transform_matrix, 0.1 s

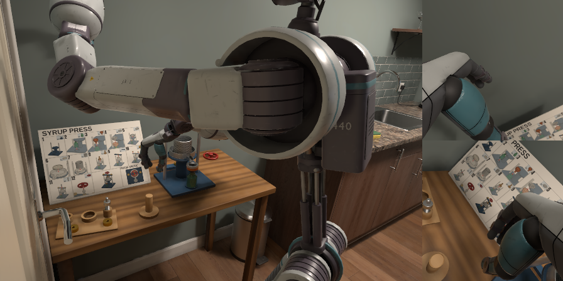R 573 -28 170, 0 -1 -100, 99 16 0, 36, tips 21 28 153, 30 84 155, 5 85 155. L 862 47 617, -1 0 -100, -94 33 1, 119, tips 21 14 152, 30 -130 154, 6 -130 154. Base. Camera -184 685 705, 52 -77 -37, -80 -59 8
right matrix: -0.157 0.988 0.005 0.573 0.988 0.157 -0.006 -0.028 -0.007 0.004 -1.000 0.170; gripper: 0.036; thumb: 0.021 0.028 0.153; index: 0.030 0.084 0.155; middle: 0.005 0.085 0.155
left matrix: -0.333 -0.943 -0.005 0.862 -0.943 0.333 0.005 0.047 -0.003 0.007 -1.000 0.617; gripper: 0.119; thumb: 0.021 0.014 0.152; index: 0.030 -0.130 0.154; middle: 0.006 -0.130 0.154
base: 0.000 0.000 0.000

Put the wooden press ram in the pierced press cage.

right matrix: -0.158 0.987 0.007 0.548 0.987 0.158 -0.006 0.012 -0.007 0.006 -1.000 0.140; gripper: 0.032; thumb: 0.022 0.032 0.153; index: 0.030 0.084 0.154; middle: 0.005 0.085 0.154
left matrix: -0.334 -0.943 -0.004 0.861 -0.943 0.334 0.004 0.047 -0.003 0.005 -1.000 0.618; thumb: 0.021 0.013 0.152
